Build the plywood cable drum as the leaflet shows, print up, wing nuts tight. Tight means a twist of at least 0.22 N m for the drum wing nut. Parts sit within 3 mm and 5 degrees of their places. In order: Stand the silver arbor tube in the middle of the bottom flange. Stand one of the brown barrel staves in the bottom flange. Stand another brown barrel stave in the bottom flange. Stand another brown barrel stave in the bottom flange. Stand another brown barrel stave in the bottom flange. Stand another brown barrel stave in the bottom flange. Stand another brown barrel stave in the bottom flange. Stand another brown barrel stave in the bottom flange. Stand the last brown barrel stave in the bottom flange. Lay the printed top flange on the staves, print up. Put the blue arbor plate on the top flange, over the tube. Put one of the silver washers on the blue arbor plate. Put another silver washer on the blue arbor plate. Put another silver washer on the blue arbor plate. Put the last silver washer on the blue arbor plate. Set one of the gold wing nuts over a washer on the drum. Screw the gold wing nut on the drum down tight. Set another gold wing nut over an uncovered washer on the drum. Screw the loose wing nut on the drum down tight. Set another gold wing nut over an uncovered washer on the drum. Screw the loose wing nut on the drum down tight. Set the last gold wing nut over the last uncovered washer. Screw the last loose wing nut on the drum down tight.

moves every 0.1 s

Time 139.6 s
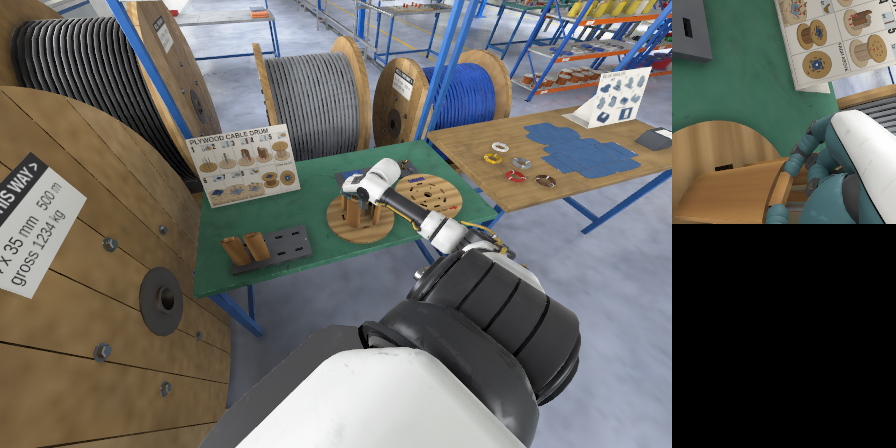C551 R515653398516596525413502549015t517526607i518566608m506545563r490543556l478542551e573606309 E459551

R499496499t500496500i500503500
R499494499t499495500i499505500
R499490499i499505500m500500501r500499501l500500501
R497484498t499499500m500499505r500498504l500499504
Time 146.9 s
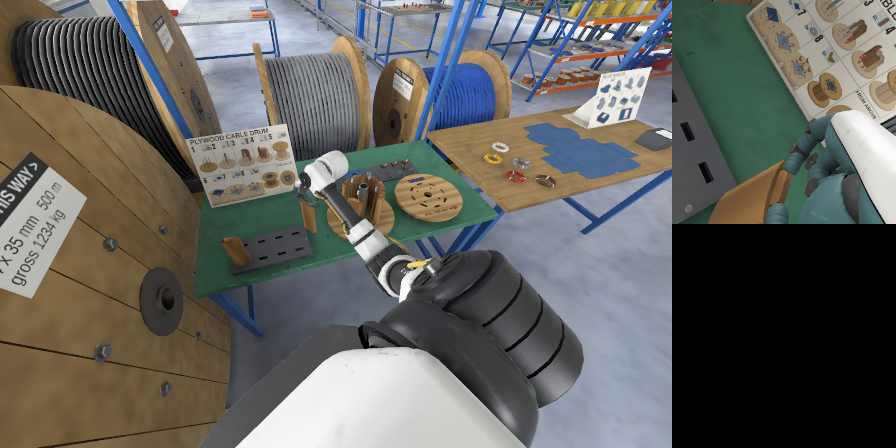C551 R475647390499600498426501567015t518526607i519566608m506545563r490542556l478542551e531622310 E459551

R550498533499532500500
R550499533499532500500
R546500530500529500500
R540501525500524500500
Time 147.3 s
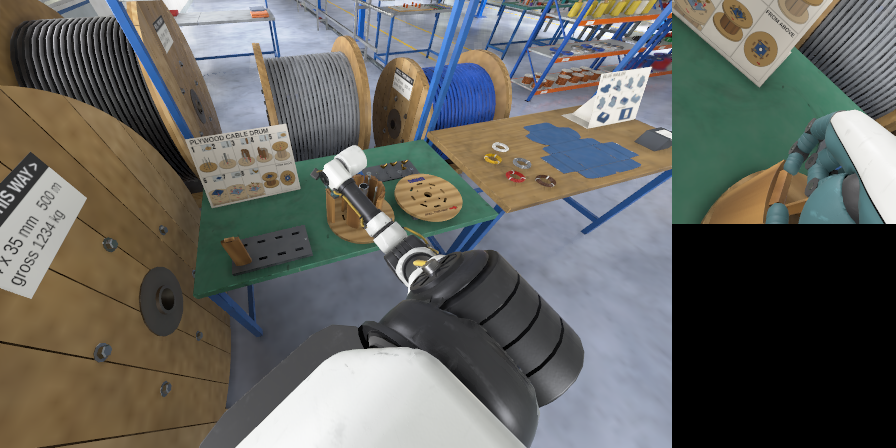C551 R495648404497600497461502592015t518526607i519566608m506545563r490542556l478542551e541618313 E459551

R532502518500517500500
R524503511500510500500
R516503505
R509502502501501499500
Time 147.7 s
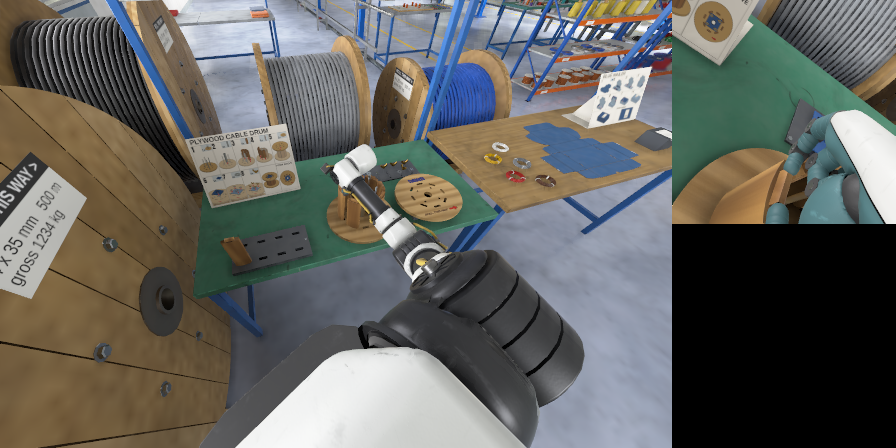C551 R504650409497600497473502596015t518526607i519566608m506545563r490542556l478542551e546616315 E459551

R505500500
hold
R500498498500500500500
hold
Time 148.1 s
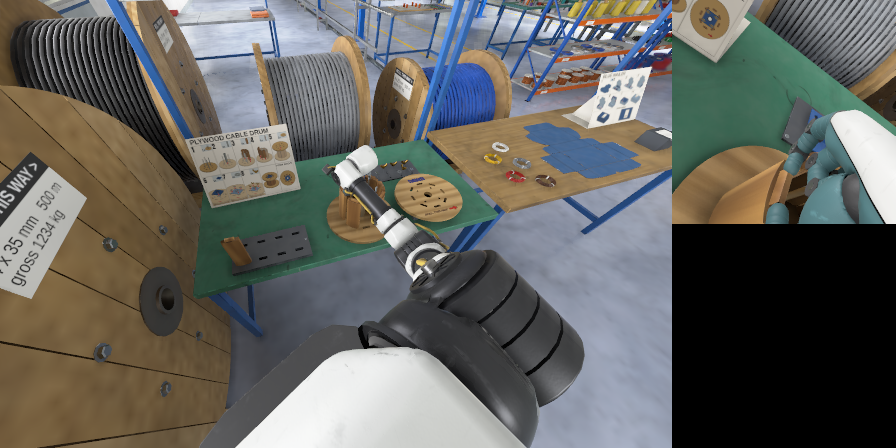C551 R505650409497600498474502596015t518526607i519566608m506545563r490542556l478542551e547616315 E459551

R499498499
hold
R501499499500501500500
R503499498
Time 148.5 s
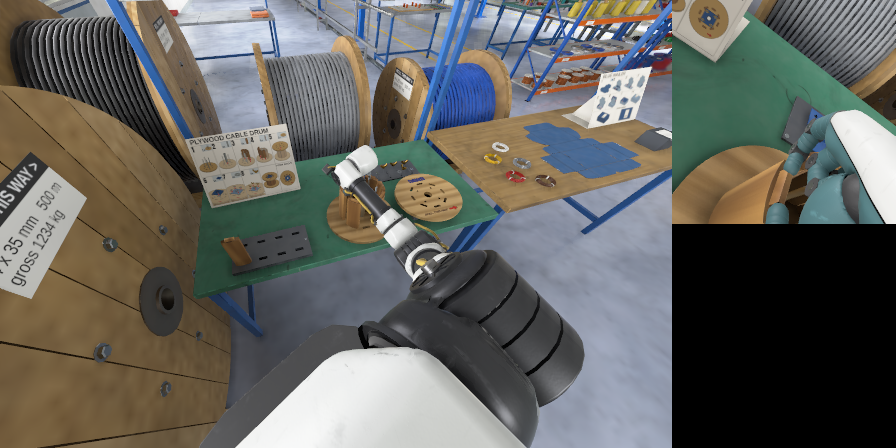C551 R506650409497600497474502597015t518526607i519566608m506545563r490542556l478542551e547616315 E459551

R505499498501502500500
R504498499
R503498499
hold
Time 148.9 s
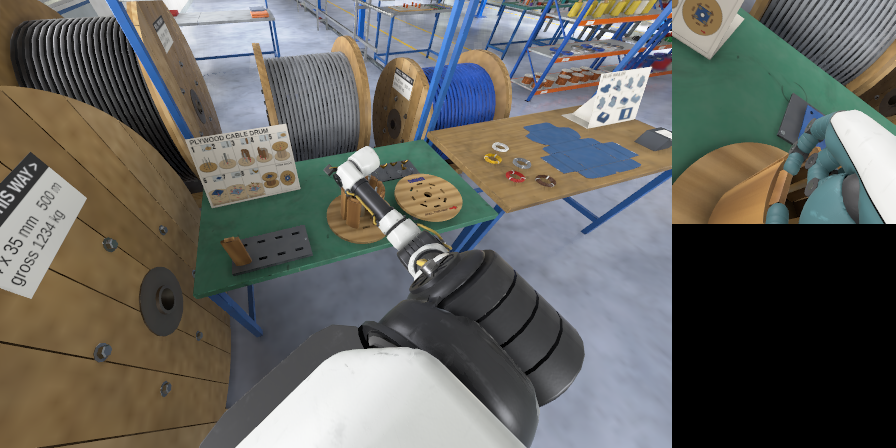C551 R507650409497600498476501597015t518526607i519566608m506545563r490542556l478542551e549616314 E459551

Rt502516493r499501499
hold
hold
hold
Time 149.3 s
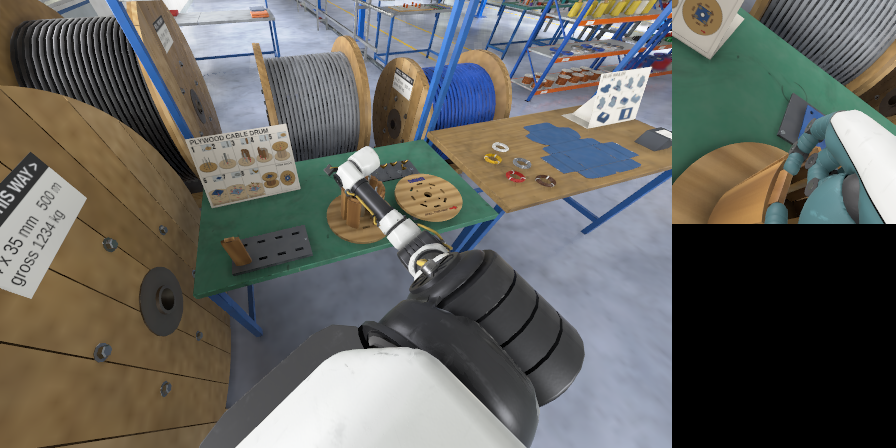C551 R507650409497600498476501597015t518526607i519566608m506545563r489543556l478542551e549616314 E459551

R501499499
hold
R502499499
hold
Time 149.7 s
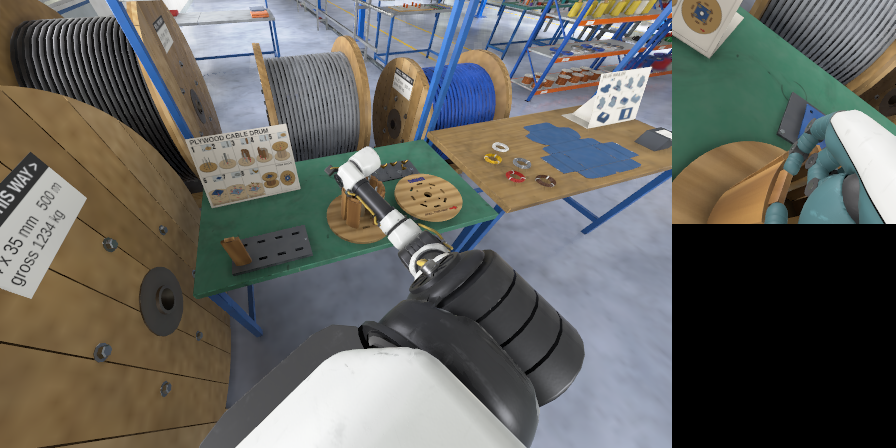C551 R508651409497600498476501597015t518526607i519566608m506545563r489543556l478542551e549615314 E459551

R500500499
R499501499
R499502499
R499502499
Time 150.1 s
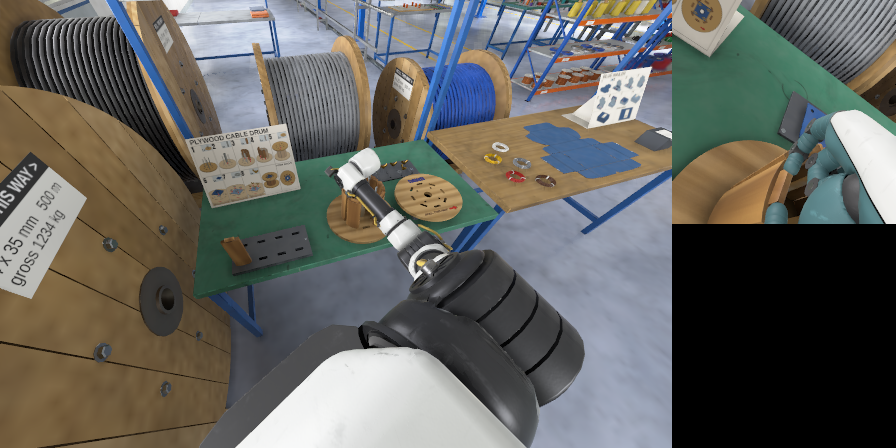C551 R508652409497600498476501597015t518526607i519566608m506545563r489543556l478542551e549616314 E459551

R499503498
R498503498500500499500
R498504498
R498502498500500499500
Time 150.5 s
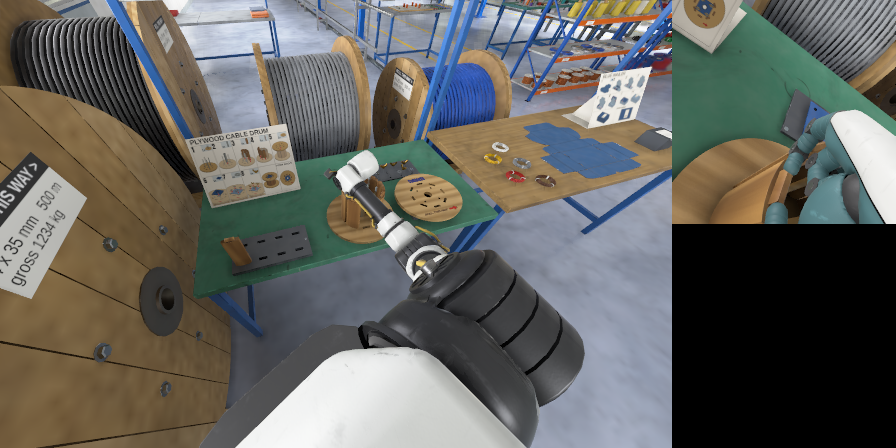C551 R507654409498600498476501597014t518526607i519566608m506545563r489543556l478542551e548616314 E459551

R499501498
hold
hold
R499498499t501512495i501488495
R499497499t500504499i500496499
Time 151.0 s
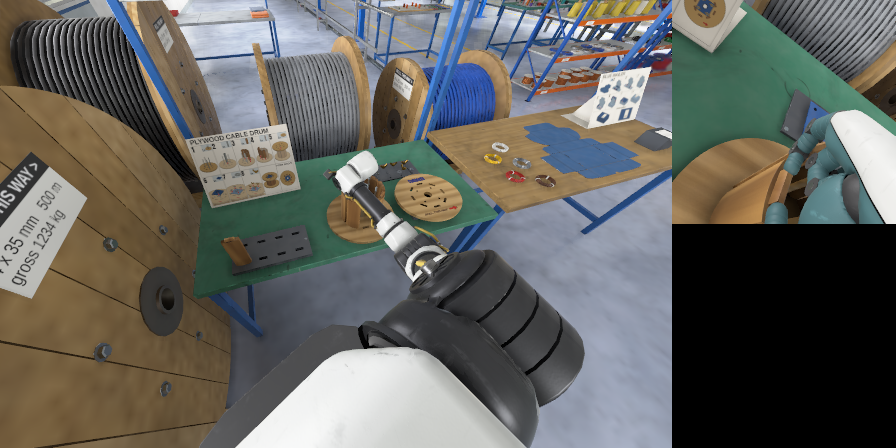C551 R507654409499600498476501597015t518526607i518566608m506545563r489543556l478542551e547617314 E459551

R499496499t500499500i500501500
Rt500496500i500503500
R500493498t500494501i500505500
R500489498t500496500
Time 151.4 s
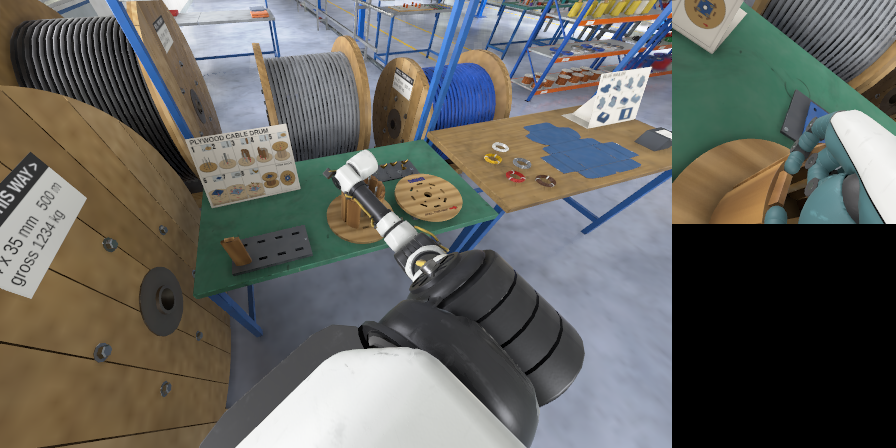C551 R507653409498600498476501597020t518522607i518569608m506545563r489543556l478542551e547616314 E459551

R498483498m500499504r500499504l501498502
R494478496501498500500t499501499i499501500m500499506l500499502
R485478491501493499500m500500506r500498507l500499504
R476481485500488499500m500500506l500499503
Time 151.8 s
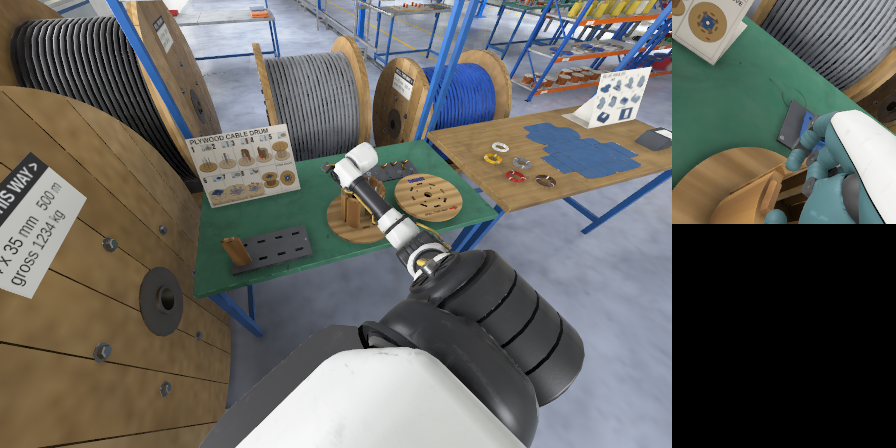C551 R504646407499600499472501596021t517521607i517572608m506544568r490541560l478541553e548615315 E459551

R464486478500482500500m500500505r500500504l501498504
R455493473500478500500m500499504r500500502l501499504
R450497469500476500500m500500502r500500502l501499503
R448498469500475500500
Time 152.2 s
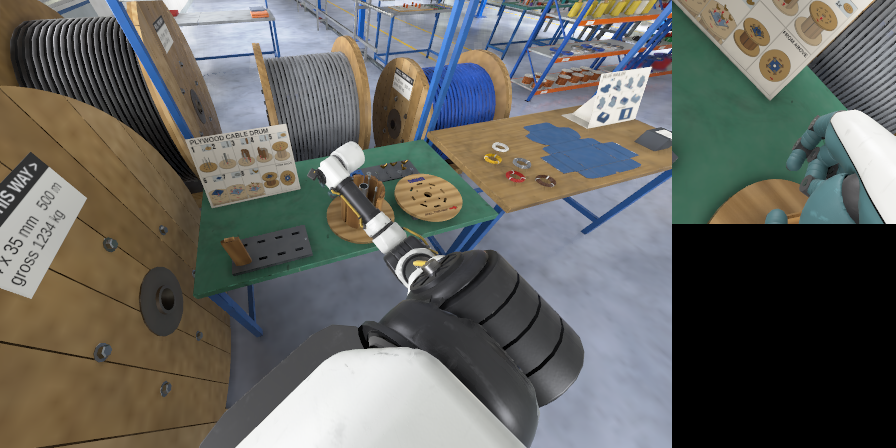C551 R487643397500600499445501583021t517522607i517572608m506543574r490541564l478539558e540619313 E459551

R448498469500475500500r500500501l500500501
R448498468500475500500
R448498468500475501500
R448499469500475501500r500499501
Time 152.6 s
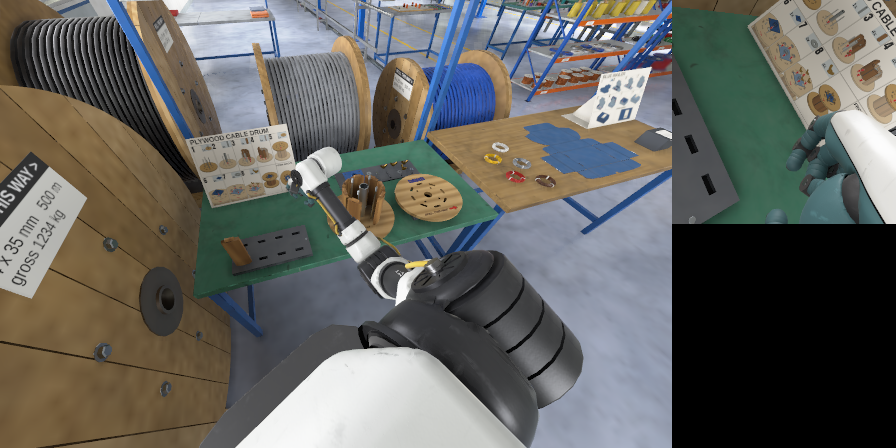C551 R465642384500600499419501558021t517522607i517572608m506544574r490541565l478539559e524623308 E459551

R448499469500474500500l501500500
R448498468500474500500
R448498468500474500500
R448498468500475500500
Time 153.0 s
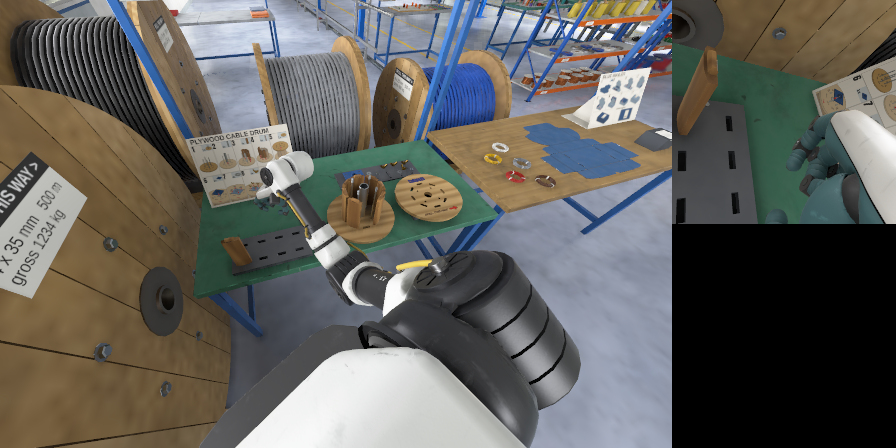C551 R444643372501600500403501524021t517522607i517572608m506544574r490540566l479539559e505621304 E459551

R448498468500475501500
R449499469501475501500
R453501471501477501500
R458504474500479500500
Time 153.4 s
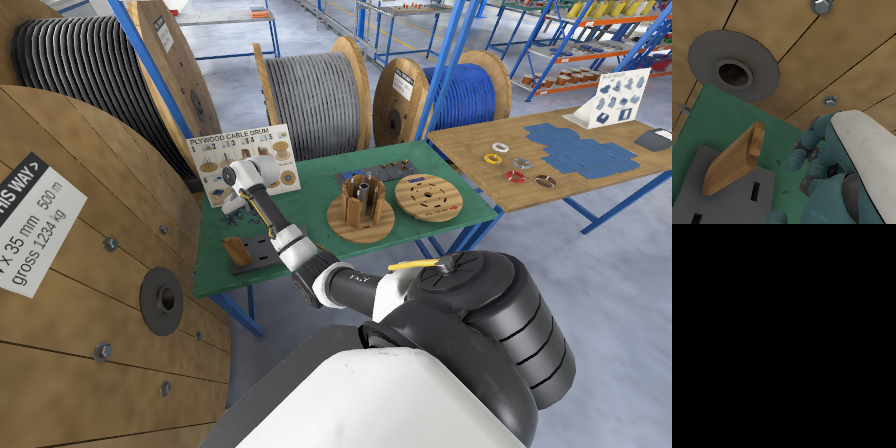C551 R423643359500600500401500488021t517522607i517572608m506544574r490540566l479539559e488615301 E459551

R469508480500484500500
R479510486500489500500
R489510492
R495508496500498501500
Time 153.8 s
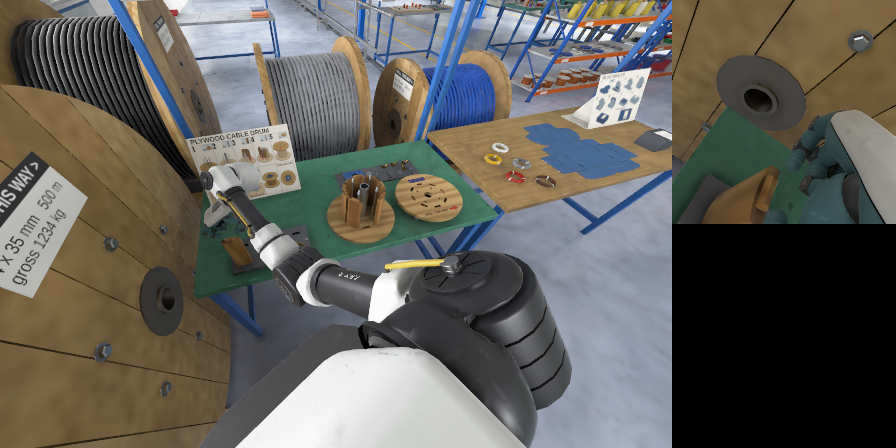C551 R413647353500600500404500471021t517522607i517572608m506544574r490540566l479539559e481610300 E459551

hold
R501501499
hold
hold
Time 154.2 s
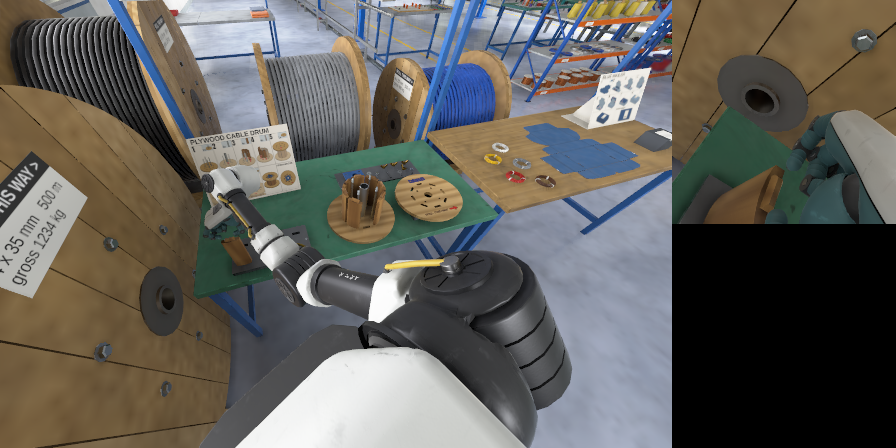C551 R412649353500600500404500470021t517522607i517572608m506544574r490540566l479539559e481610300 E459551

hold
R500501499
R499504499
R499507498
R499508498
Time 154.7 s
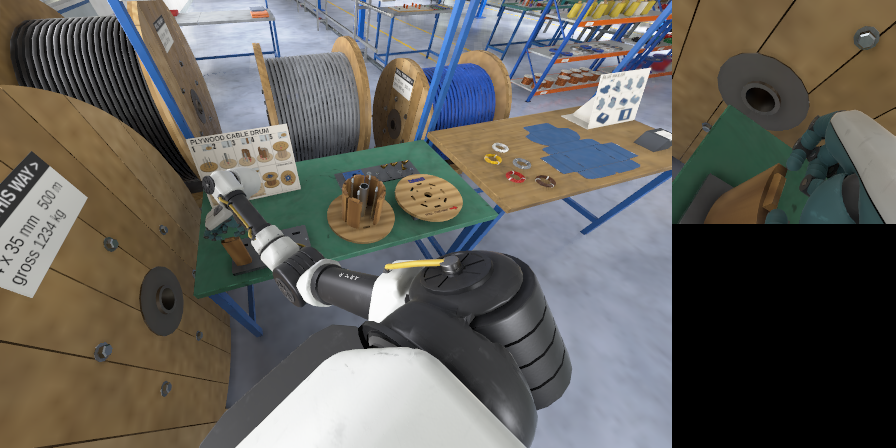C551 R412651353500600500404500471021t517522607i517572608m506544574r490540566l479539559e481610300 E459551

R500507498
R500504499
R500501499
hold
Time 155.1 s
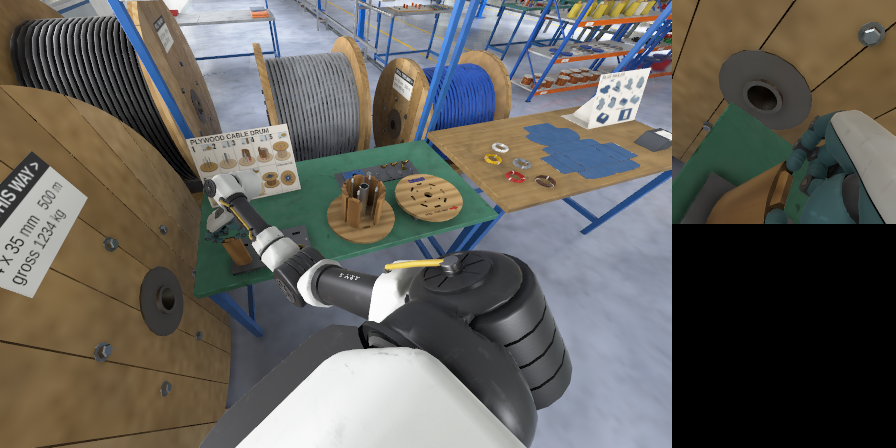C551 R412653353500600500404500471021t517522607i517571608m506544574r490540566l479539559e482610300 E459551

Ri499501500
R501500499500501499500
hold
hold
Rt500505500i500496501
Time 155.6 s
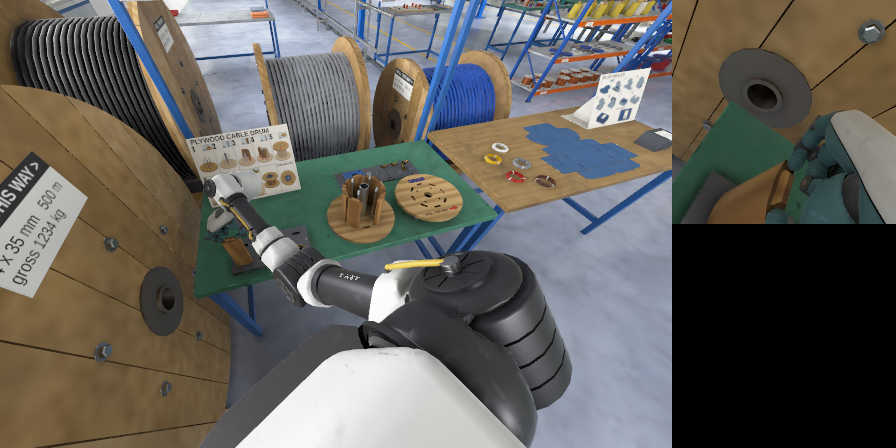C551 R412654353500600500404500471021t517522607i517572607m506544574r490540566l479539559e482610300 E459551

hold
Ri500496501
Rt500498500i501495501
Ri500498500
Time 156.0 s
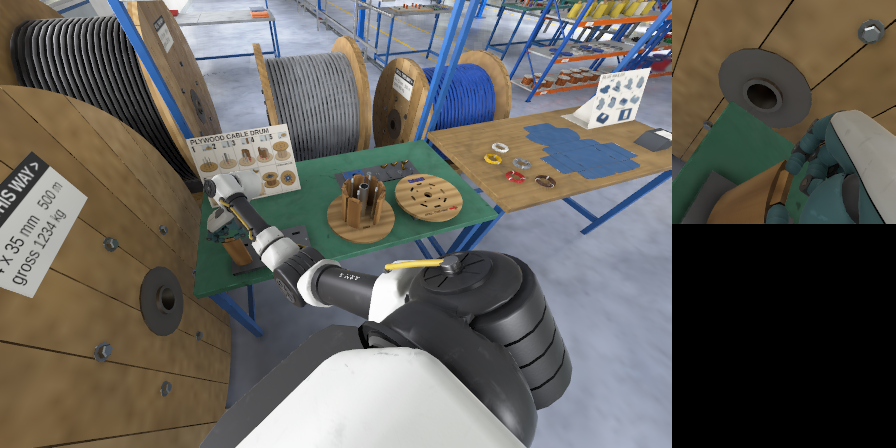C551 R412653353500600500404500471016t517524607i517567608m506544574r490540566l479539559e482610300 E459551

Rt500504498i501496498m500500499r500500499l500500499
R500500498t500512496i501492496m500500497r500500497l500500497
Rt501516494i502488494
Rm500500497r500500497
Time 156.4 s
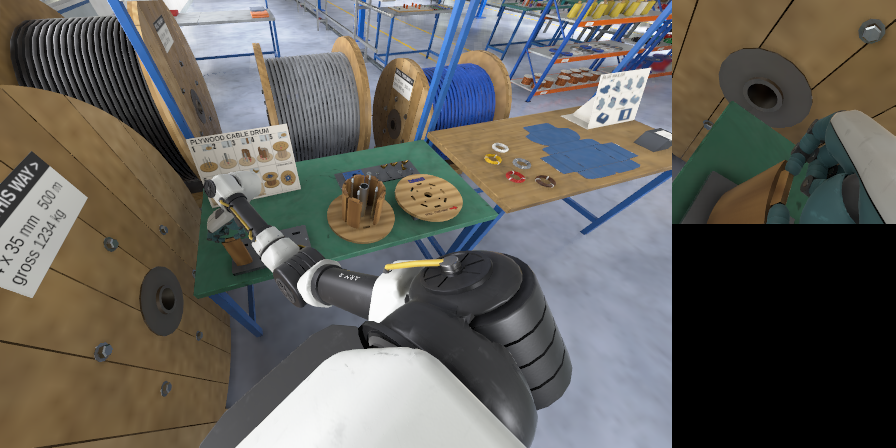C551 R412654353500600500404500471014t517526606i517567607m506544571r490540564l479539557e482610300 E459551

Rt502516494i503485494m500500497r500500497l501501498
Rm500500497l501501498
Rm500500497r500500497l501501498
Rm500500497r500501497l500500498
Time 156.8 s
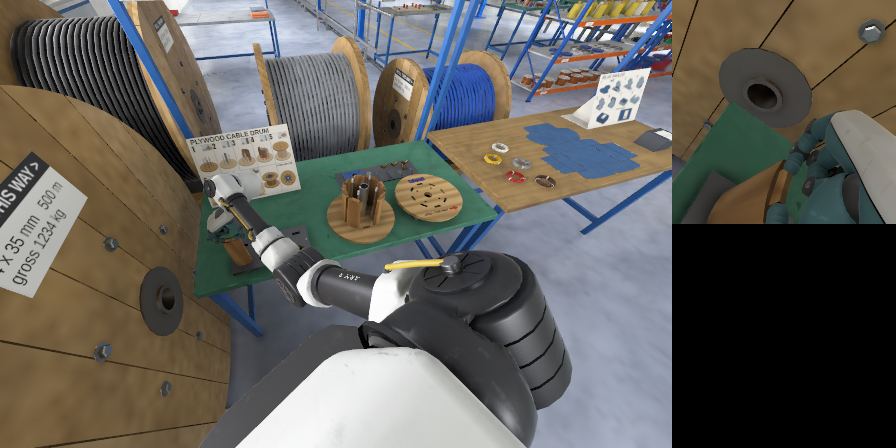C551 R412654353500600500404500471014t518526607i519566607m507544567r490540560l479540554e481610300 E459551

R500499498
R500496498m500500497r500501497l500500498
R500493498
R499487499
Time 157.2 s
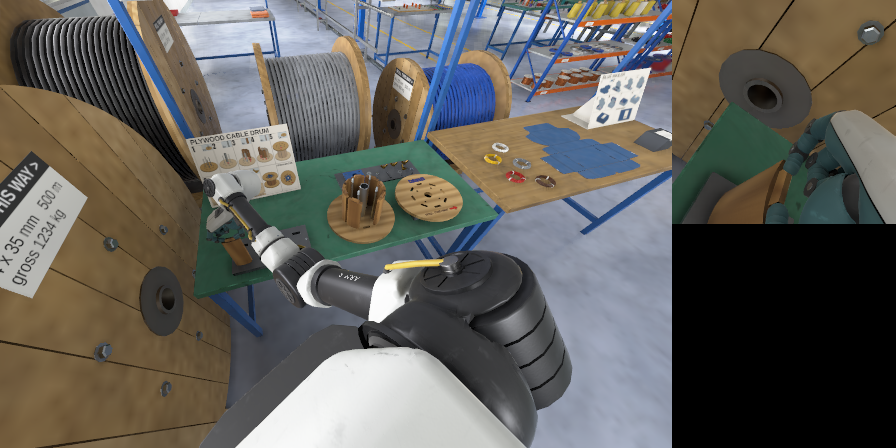C551 R412652353501600500404500471014t518526607i519566608m507544564r490541557l479540552e482611300 E459551

R499484499m500501498r500501499l500501499
R500487499
R503492499
R510493501r500501499l500501499
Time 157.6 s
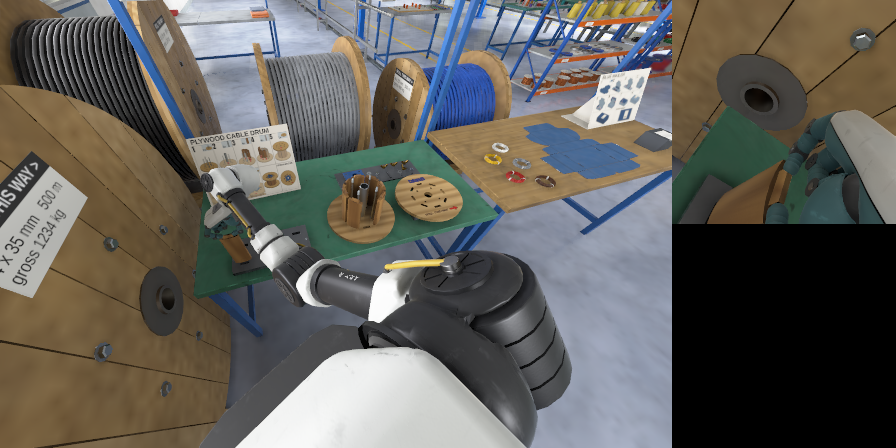C551 R413648353500600500404500471015t518526607i519566608m507545562r490542557l478541551e481610300 E459551

R520493504
R533494509
R544495512
R553498514
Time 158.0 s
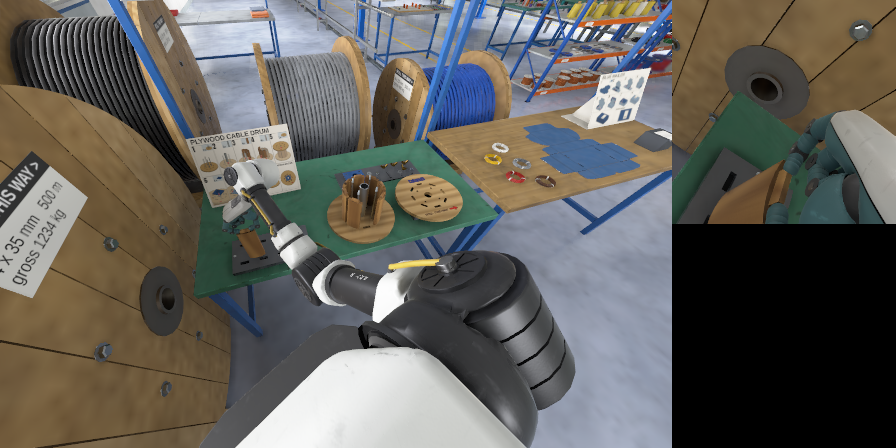C551 R428647358500600500404500472015t518526607i519566608m507545562r490542556l478542551e490615302 E459551

R556499515
R557499516
R557498515499500499500
R557499515
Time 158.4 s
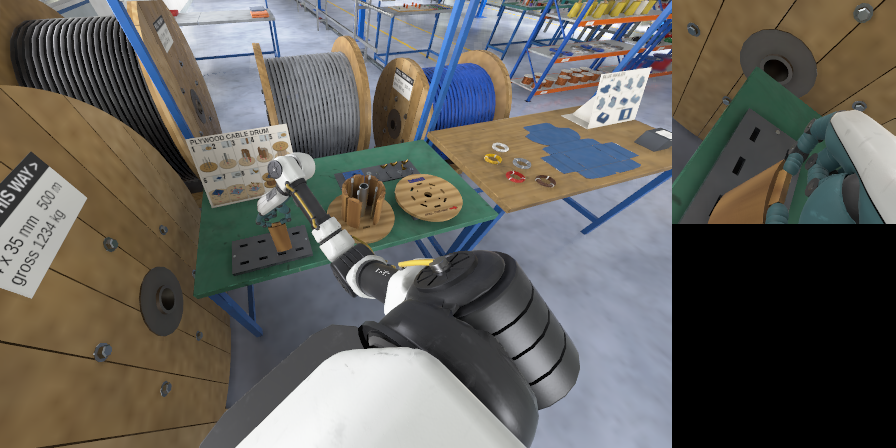C551 R452647365501600500404500471014t518526607i519566608m507545562r490542556l478542551e510620309 E459551

R558499515
R557499516
R557498516500501499500
R558498516
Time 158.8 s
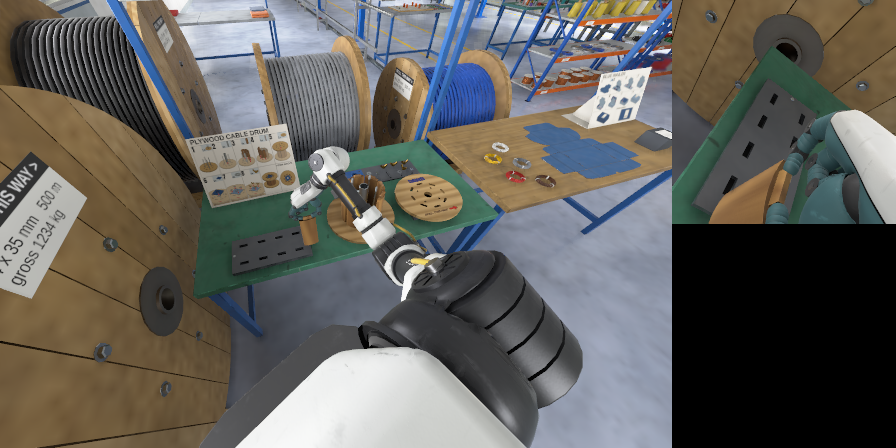C551 R476647372501600500404501472014t518526607i519566608m507545562r490542556l478542551e535618315 E459551

R557498515
R557499516499500500500
R558499516
R558499516
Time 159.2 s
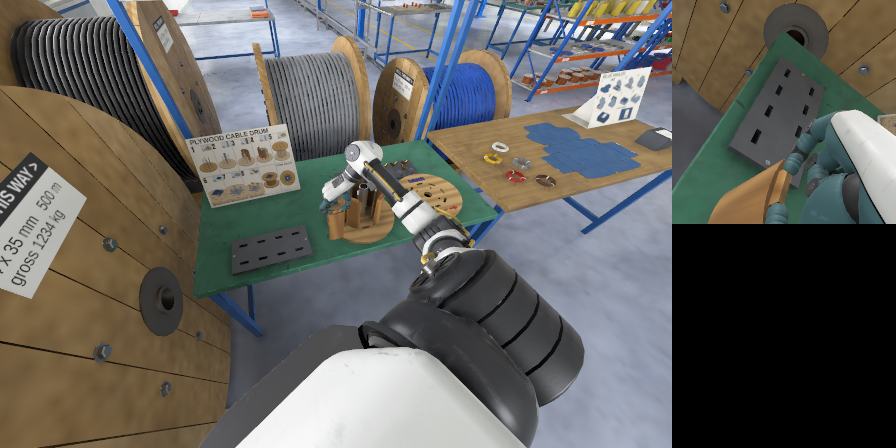C551 R501647379502600499404501472014t518526607i519566608m507545562r490542556l478542551e557607319 E459551

R557498516500501499500
R556499516
R553499516
R544500516
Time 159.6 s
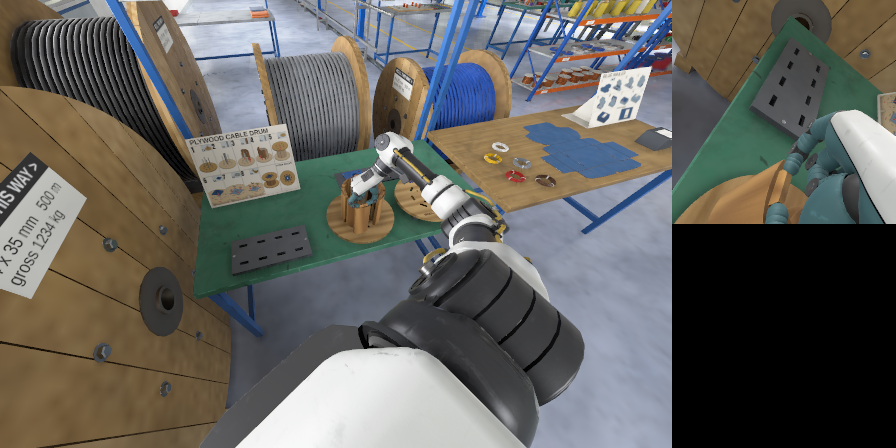C551 R523647387502600499404502473014t518526607i519566608m507545562r490542556l478542551e569596321 E459551

R532501516
R518503515
R507504512499500499500
R500503508
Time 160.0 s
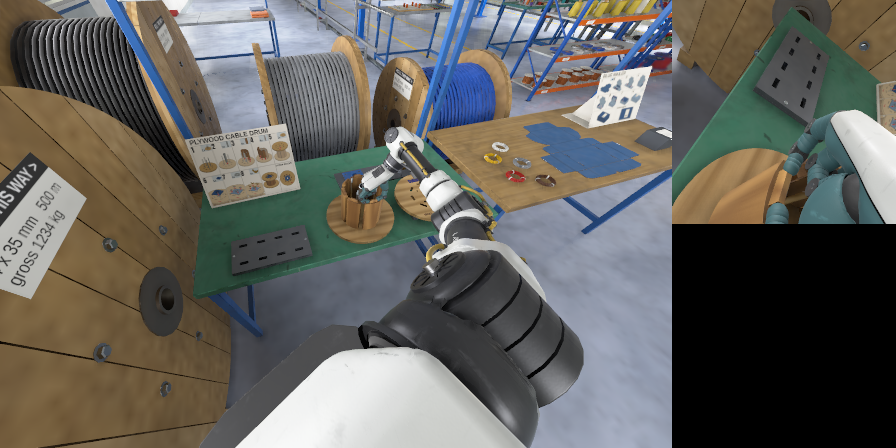C551 R531649393502600498404501473014t518526607i519566608m507545562r490542556l478542551e565595325 E459551

R498501504
R498499501
hold
hold
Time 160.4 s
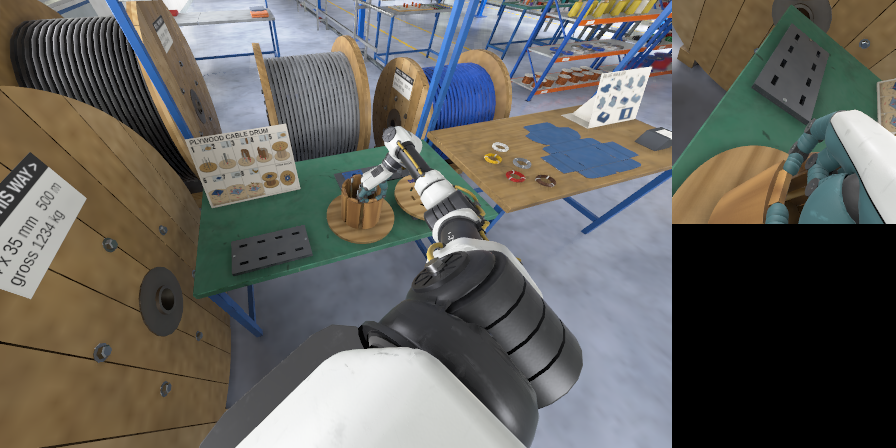C551 R530650394502600498404502473014t518526607i519566608m507545562r490542556l478542551e561595326 E459551

hold
R500498500
R499498501500501500500
R498499502500502501500
R498499503500502501500
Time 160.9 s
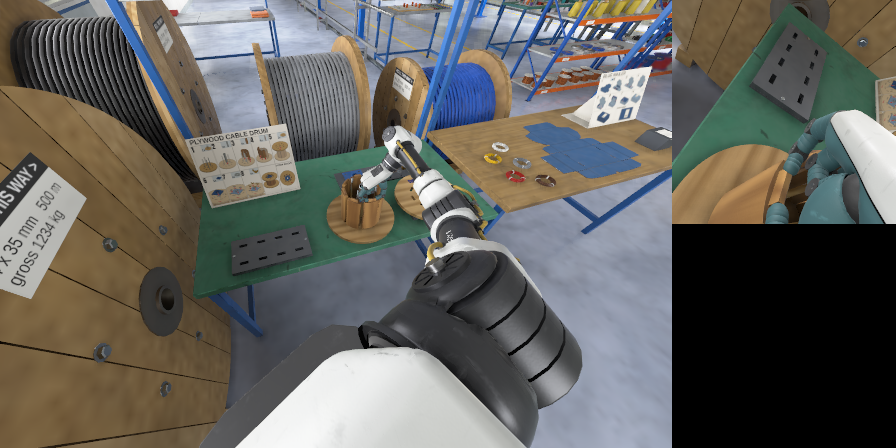C551 R530650395502600498403501474014t518526607i519566608m507545562r490542556l478542551e560595327 E459551

R499499503500501501500
R499498501500501501500t503516493r500501500
R499498499
hold
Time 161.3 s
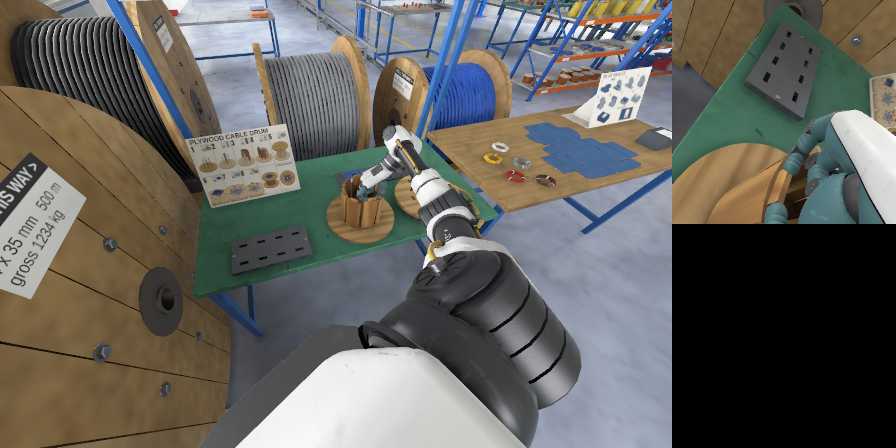C552 R530650396501600497403500476015t519526607i519566608m507545562r490543556l478542551e558595328 E459551

hold
R499498499501499500500
R499498500
R498498500500498500500
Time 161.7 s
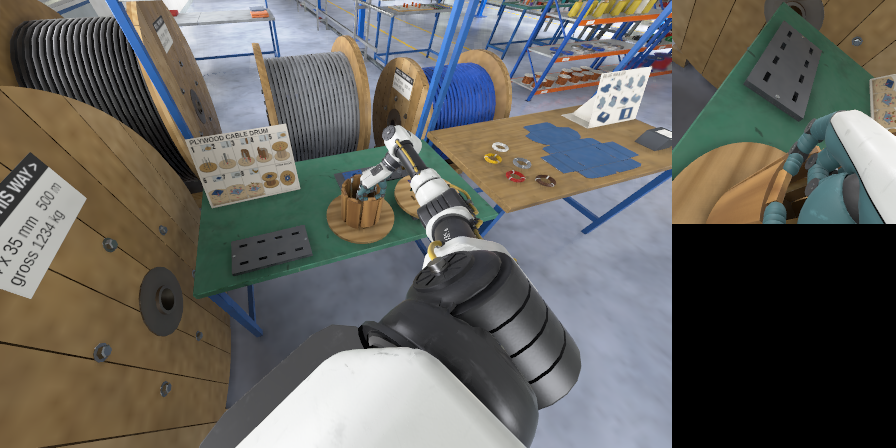C551 R529651397501600498403500475015t520526607i519566608m507545562r490543556l478542551e558595328 E459551

R498498500500498500500
hold
R500499499
R500501498
